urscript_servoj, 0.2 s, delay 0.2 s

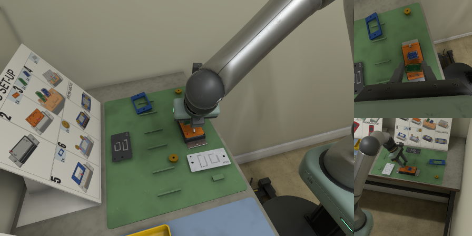R joints 60 24 58 114 -60 68 -53, 460 -218 68, -3 -56 -83, -99 14 -6, 43. Torso joints 402. Camera 596 238 498, -15 -73 -67, -97 26 -6
servoj([1.0459, 0.4158, 1.0077, 1.9919, -1.0543, 1.1950, -0.9285])
rq_move(154)
set_torso([0.402])

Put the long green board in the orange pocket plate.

servoj([1.0104, 0.4351, 0.9718, 2.0580, -1.1824, 1.1735, -0.9560])
rq_move(162)
